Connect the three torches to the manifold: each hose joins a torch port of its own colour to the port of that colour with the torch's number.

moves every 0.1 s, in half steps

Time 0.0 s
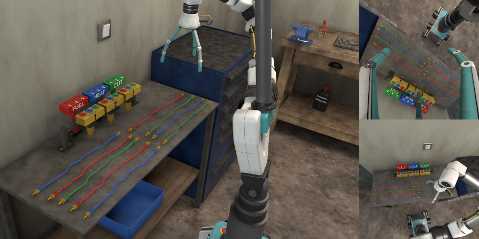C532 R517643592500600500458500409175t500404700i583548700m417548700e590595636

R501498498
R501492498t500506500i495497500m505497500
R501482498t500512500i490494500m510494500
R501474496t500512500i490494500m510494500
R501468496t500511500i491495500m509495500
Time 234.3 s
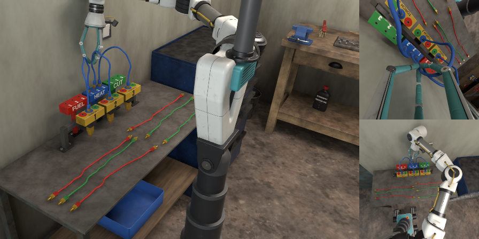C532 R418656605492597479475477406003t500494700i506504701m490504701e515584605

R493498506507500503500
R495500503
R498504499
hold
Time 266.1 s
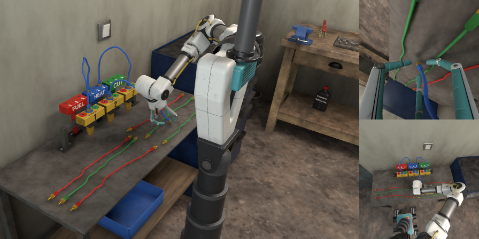C532 R504726609535582546415507552047t500470700i526515699m474515700e542615616

R500500498t500511500i491495500m510494500
Rt500512500i490494500m510494500
R501496498t500512500i490494500m511494500
Rt500510500i490494500m510495500
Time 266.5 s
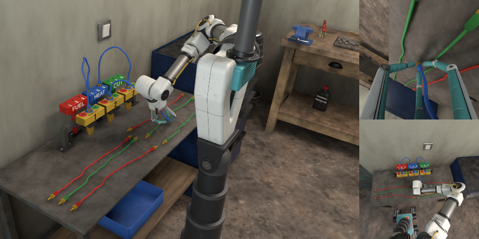C532 R504726609535582546415507552021t500484700i515509699m485509700e542615616

R501494498t500507498i492495497m509495497
Rt500501500i499500500m501499500
Rt500510496i488494495m512493495
R499496496t500520492i475486489m525486488
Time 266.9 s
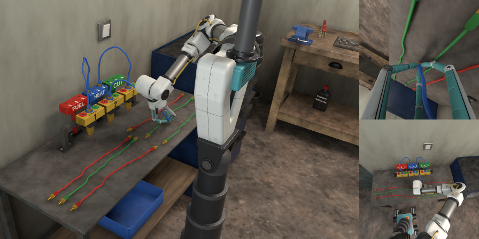C532 R504726609535582546415507552010t500489699i511506699m490506699e542615616

Rt500528487i465480481m535480480
hold
Rt500525489
R501494498
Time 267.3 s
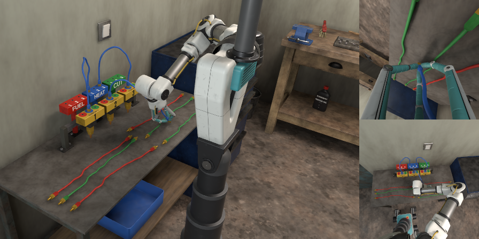C532 R504726609535582546415507552007t500492697i510506699m491506699e542615616

R499482496498496499500
R497464497491490496500
R492436494485482495500
R488412494478472493500
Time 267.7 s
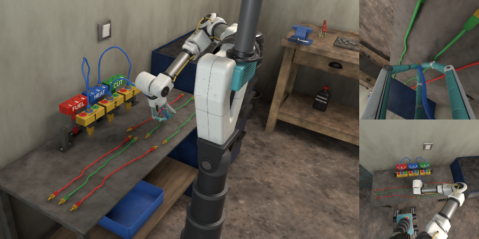C532 R503722609534583545413510548007t500492697i510506699m491506699e544612617

R480386492471460490500
R471368490464450488500e554424512
R461356491460440487500
R451350491456432488500
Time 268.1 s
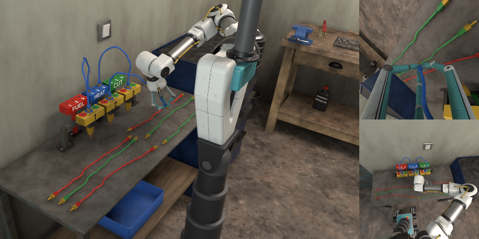C532 R500706608529588538406520527007t500492697i510506698m491506699e552602619

R444348490455424490500
R440348491455420492500e536434498
R437350492457416494500e530438497
R435350493458414497500e521444495
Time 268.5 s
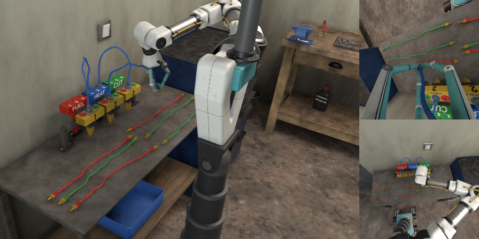C532 R489681606520595524406526476007t500492697i510506698m491506699e558591619

R432352491461412501500e511450493
R430354492462412503500e503454493
R424358491464412506500t500524490i466479481m535480481e490454492
R416364491469412509500
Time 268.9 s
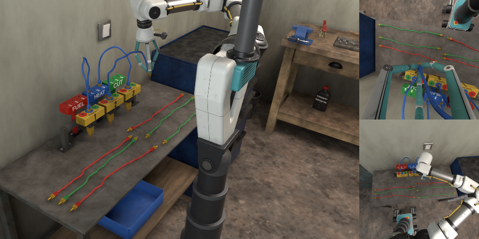C532 R477658604510599510429515431007t500492698i510506699m491506699e559583618

R402380492474418512500
R386398494481424515500
R370426497485436514500
R357450505489448515500e401484480
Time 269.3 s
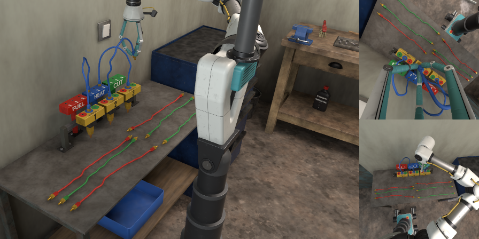C532 R460641603501600500463500407007t500492698i510506699m491506699e549577616

R351470512491460514500e389490475
R348484517491470516500e388498471
R349502521491474516500e387512467
R357524523491478514500e389524464
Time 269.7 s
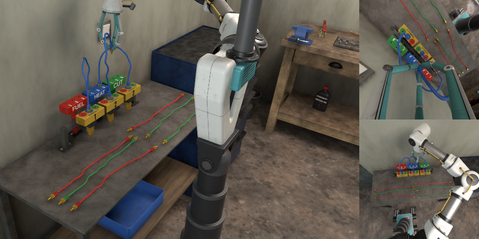C532 R435638605495600494483493402007t500492698i510506699m492506699e531576611

R381564519491484512500t500523491i464480481e405542471
R413600514490488509500e428558480
R450632507491494504500i463482481m533479481e455570492
R481644505490496500500e475576500
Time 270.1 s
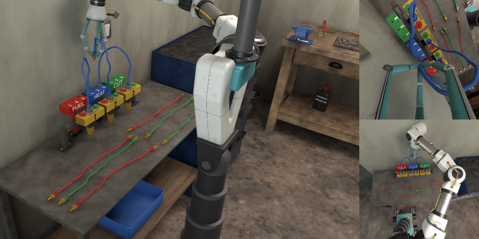C532 R419651607491599487491486401007t500491698i512504699m493507698e517583606

R496640501i462484480m531478481e484572504
R500628500494500499500e484566502
R500604498e487552499
R498582499498500499500
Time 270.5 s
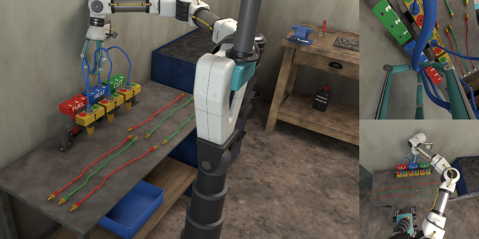C532 R418672608492598483492482402007t500491698i511504699m493507698e515593607

R498550499
Ri461484479m531477481
Rt500526489i465482482m532479482
hold
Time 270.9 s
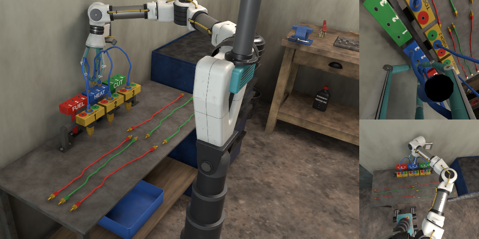C532 R417679608492598482492482402007t500491698i511504699m493506698e514596606

hold
R501502496508500498500
R501508494511500495500
R500510492
